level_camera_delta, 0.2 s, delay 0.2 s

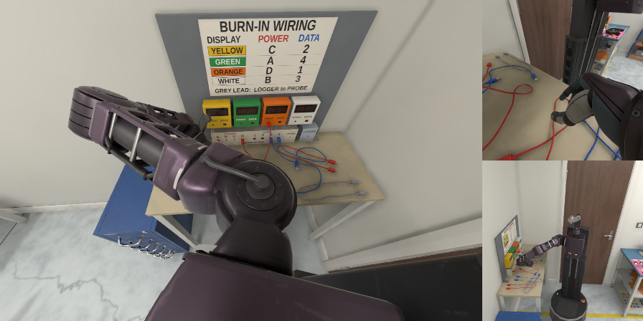R -60 495 388, 55 81 22, 37 0 -93, 15, tips 12 20 105, 13 59 105, 6 36 62, -8 34 55, -18 33 50. Base. Head -78 52. Camera 606, 0 79 61, 100 0 0

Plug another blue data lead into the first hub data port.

R457516461498535504499t500500500i500500500m500500500r500500500l500500500 B500500500
